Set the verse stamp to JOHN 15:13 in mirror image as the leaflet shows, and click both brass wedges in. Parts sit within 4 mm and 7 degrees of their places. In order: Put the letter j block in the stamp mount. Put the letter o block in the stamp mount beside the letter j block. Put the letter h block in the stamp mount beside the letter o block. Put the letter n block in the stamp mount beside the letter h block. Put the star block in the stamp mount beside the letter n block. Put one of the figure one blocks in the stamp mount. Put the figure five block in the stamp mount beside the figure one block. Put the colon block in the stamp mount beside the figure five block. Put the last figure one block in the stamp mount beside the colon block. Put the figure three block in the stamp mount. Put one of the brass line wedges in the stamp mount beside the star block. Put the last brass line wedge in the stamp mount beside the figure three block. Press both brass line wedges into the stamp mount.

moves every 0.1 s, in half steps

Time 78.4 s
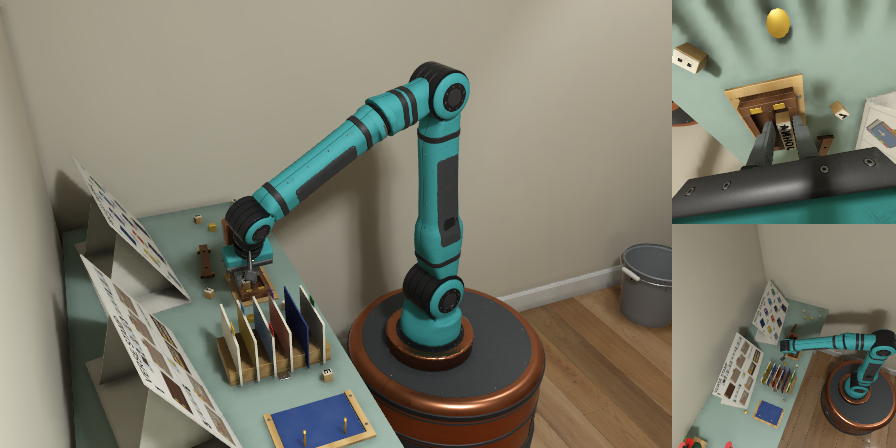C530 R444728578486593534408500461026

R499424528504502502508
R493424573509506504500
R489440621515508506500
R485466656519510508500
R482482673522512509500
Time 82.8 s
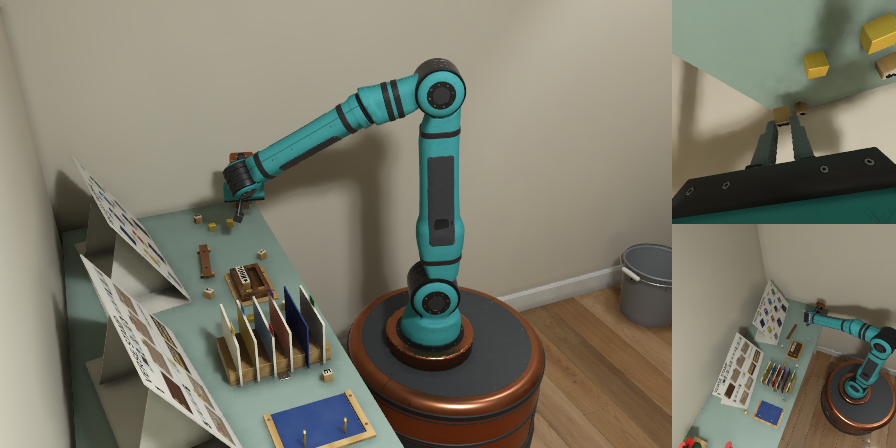C530 R433723674490567573401500487019

R520428377500488500500
R524450352500486500500
R527464340500486500500
R527476334500486500500
R527482332498486500500
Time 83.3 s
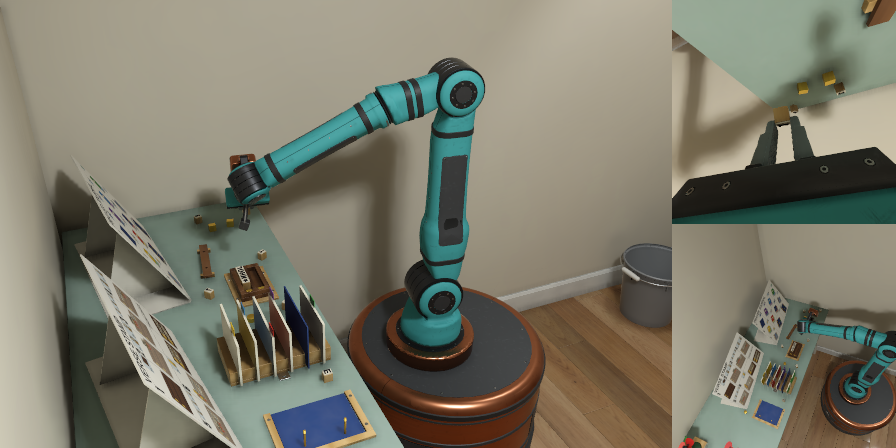C530 R438714644483566573403500478019

R526484332498486500500
R525486333498486500500
R527490333498486499500
R526498333498486499500
R525516340498486499500
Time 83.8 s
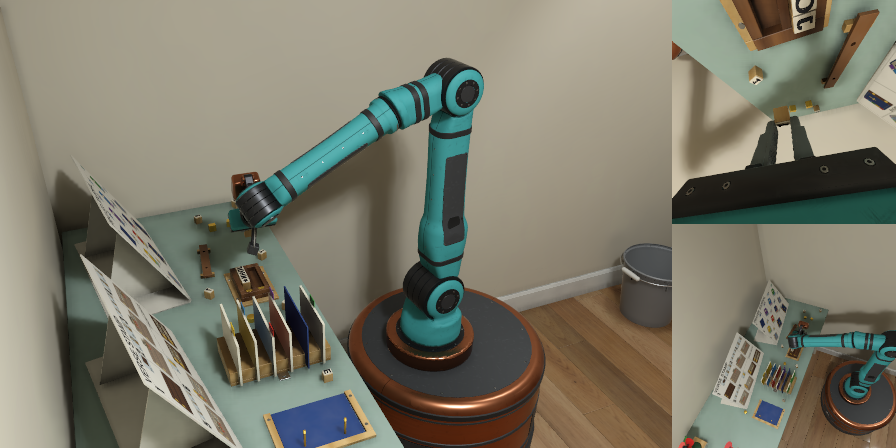C530 R443712611476567571405500468019

R523536358498488499500
R516552400
R510560444
R504552478498498499500
R502538494
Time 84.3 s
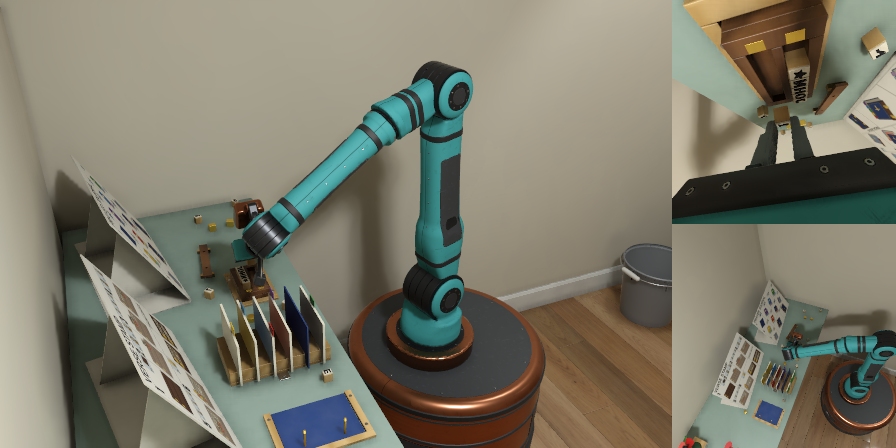C530 R445722595473567569407500464019

R502520501
hold
hold
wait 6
R501500503
hold
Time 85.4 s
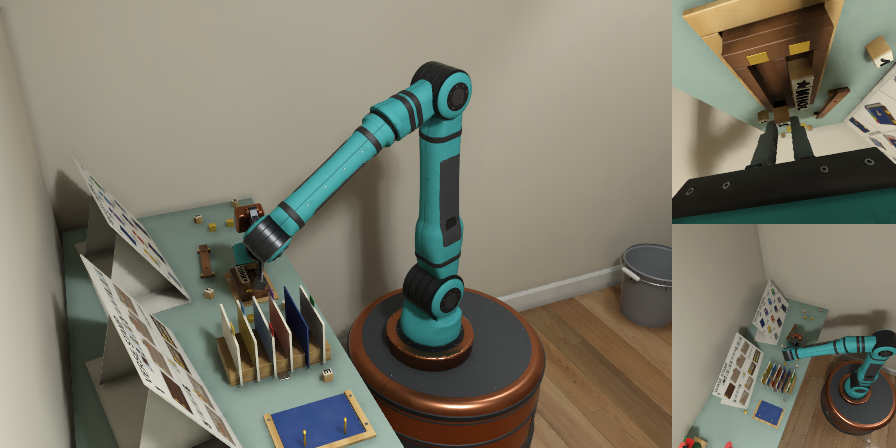C530 R445724595473567569407500463019

hold
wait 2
R501502503
R502508507499502502500
R502512507
R500512504
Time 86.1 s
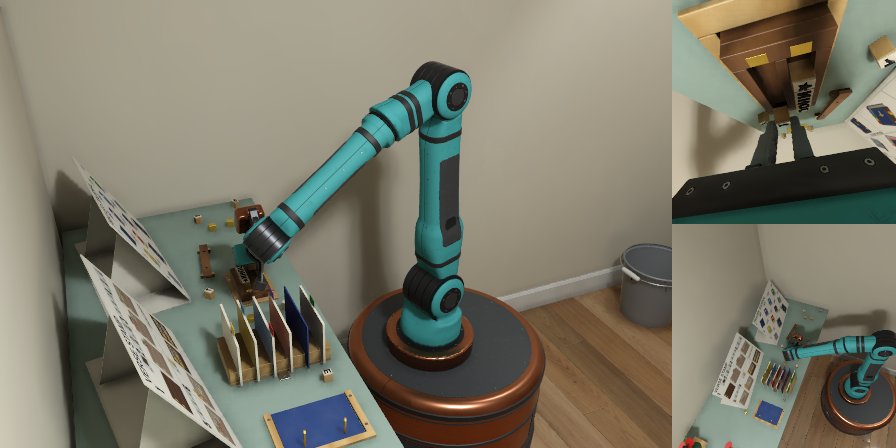C530 R445725596473567569407500464019

R501508503
R501506503
R503508503
R503510503
R501512503
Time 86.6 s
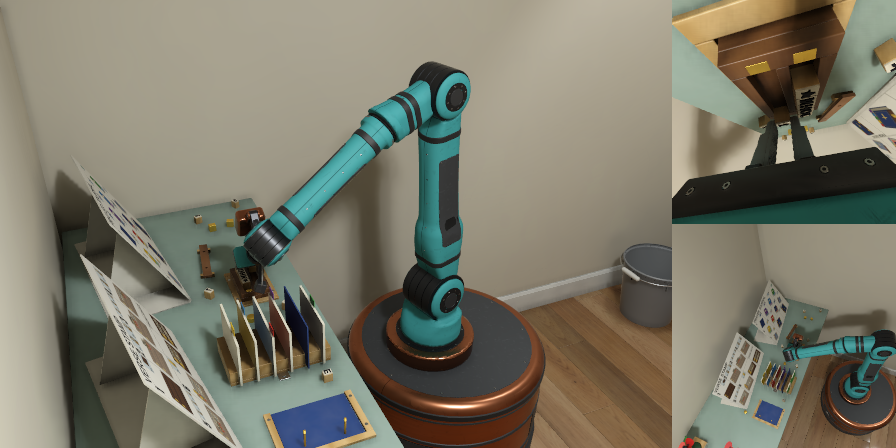C530 R445727596473567569407499464019

R500510504
hold
hold
R501500503
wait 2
R501500503500500500510
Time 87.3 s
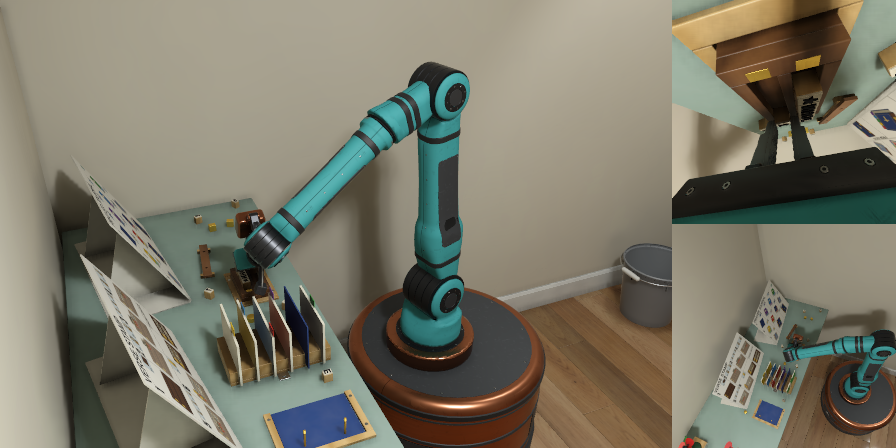C530 R445728596473567569407499464019

R501500503500500500503
R501500503
hold
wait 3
R502488501
R501474503
